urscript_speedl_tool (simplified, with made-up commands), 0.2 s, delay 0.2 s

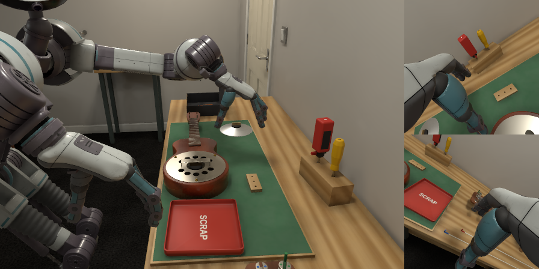R -166 348 415, 0 100 0, 100 0 2, 119, tips 21 -14 152, 30 130 154, 6 130 155. L 115 379 885, 0 100 0, -100 0 -2, 119, tips 22 14 152, 30 -130 154, 6 -130 154. Base. Camera 585, -1 43 90, 100 2 0

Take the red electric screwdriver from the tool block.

right: speedl(in_tool([0.000, 0.000, 0.000, 0.00, 0.00, 0.00]), a=5)
right: rq_move(0)
right: set_thumb([0.000, 0.000, 0.000])
right: set_index([0.000, 0.000, 0.000])
right: set_middle([0.000, 0.000, 0.000])
left: speedl(in_tool([0.000, 0.000, 0.000, 0.00, 0.00, 0.00]), a=5)
left: rq_move(0)
left: set_thumb([0.000, 0.000, 0.000])
left: set_index([0.000, 0.000, 0.000])
left: set_middle([0.000, 0.000, 0.000])
set_base([0.000, -0.070, -0.06])
